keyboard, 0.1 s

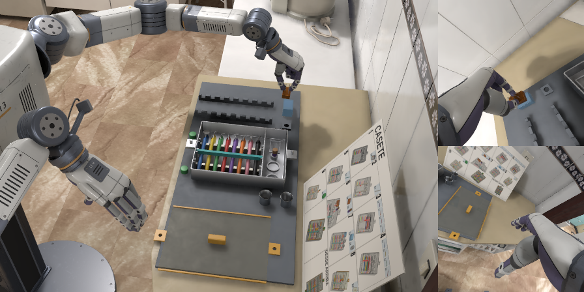R -190 810 637, 0 100 0, 94 0 -33, 96, tips 15 -12 123, 21 106 124, 4 106 125, -13 107 122, -28 104 102. L 224 966 1229, 1 100 0, -99 1 13, 1, tips 15 -35 124, 17 -58 126, 7 -44 65, -10 -41 58, -22 -40 53. Base. Camera 1078, 1 71 71, 100 -2 0

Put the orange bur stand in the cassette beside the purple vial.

L> a6 r1 s23 x1
